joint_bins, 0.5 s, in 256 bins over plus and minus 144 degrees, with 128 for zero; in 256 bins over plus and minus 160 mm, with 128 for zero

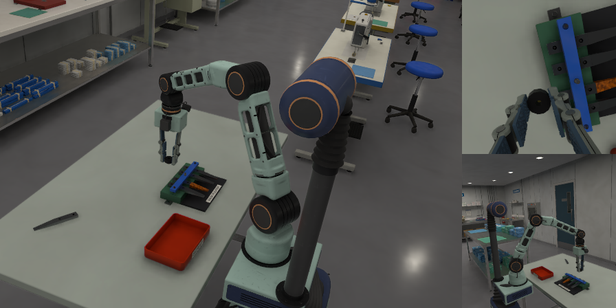R joints 27 22 -1 95 0 63 -119, 466 -233 963, -1 0 -100, -100 -1 1, 30. Torso joints 279. Base. Camera -122 1035 1828, 24 -83 -51, -93 -34 12

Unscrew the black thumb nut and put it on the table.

120 143 122 108 133 134 160 1 129 128 128 128
